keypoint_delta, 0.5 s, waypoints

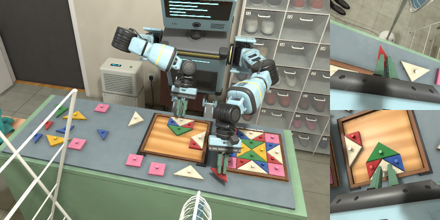R 82 785 1022, -13 87 -48, -96 0 27, 16. L 215 787 688, -6 87 -49, -99 -1 10, 7. Base. Camera 858, 1 60 80, 100 -1 0

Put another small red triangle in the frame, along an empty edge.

R330482546495500500496500503 L405481629498499502488499499 B500500500
